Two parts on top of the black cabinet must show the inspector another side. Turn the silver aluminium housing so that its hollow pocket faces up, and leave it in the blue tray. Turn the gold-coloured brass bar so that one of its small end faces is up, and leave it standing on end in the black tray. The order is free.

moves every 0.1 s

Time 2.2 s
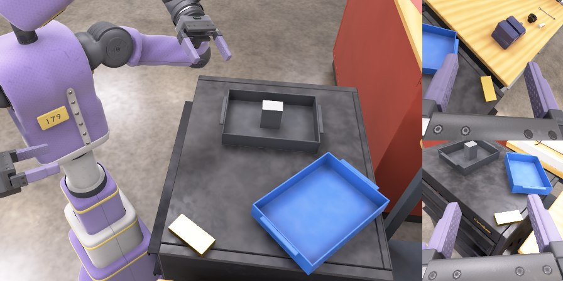C549 R428632356583518552555471422068e366672347 L499615405544529415419471448068e486653464

R498500501 L498499501
L500500500
L505503500499498501500
R499499500 L514508501498496504500e494510502
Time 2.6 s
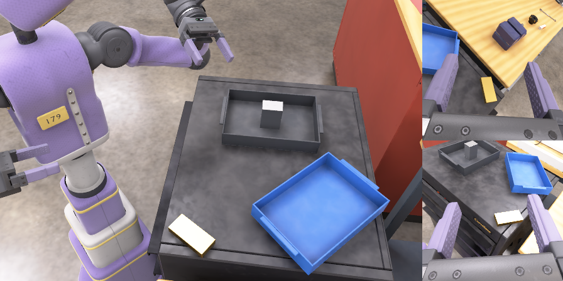C549 R427632356583518552555471422068e366672347 L501616405545529416421469447068e485654464

L524516502497492506500e489515505
L534526506497488507500e483521507
L541538513499484507500e477523511
L545550524502480507500e471523515
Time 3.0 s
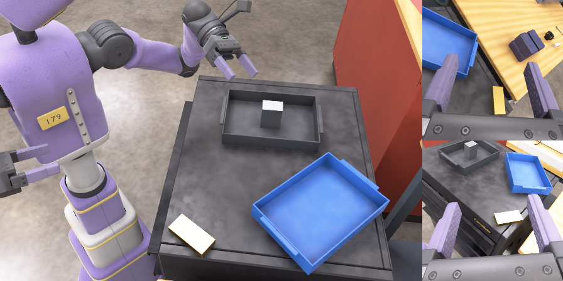C549 R428632356583518552555471422068e366672347 L515628408555531423433461437068e478662467

L544560536507476506500e466520518
L538568549512475504500e461515521
L528570560516476503500e459510522
L517565566520478502500e461504522
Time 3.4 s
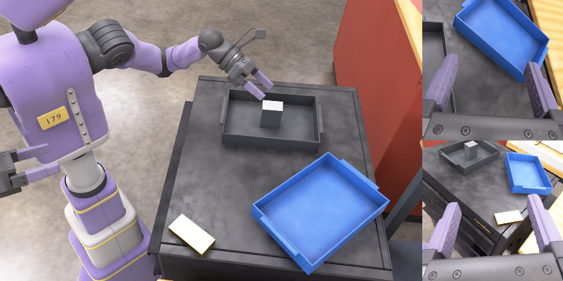C549 R428632356583518553555471422068e366672347 L533660432576548457466472410068e460670476

L506555566522481501500e465498519
L498543560520485501500e470495516
R498500500 L495530547516489501500e478495512
L495517530511493501500
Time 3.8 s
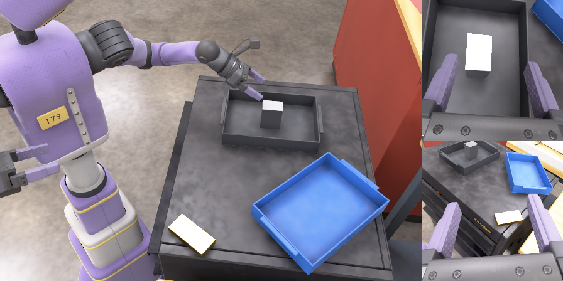C549 R428632356583518553555471422068e366672347 L533677455581557486485497401068e446669483

L497507514506497501500
hold
hold
hold
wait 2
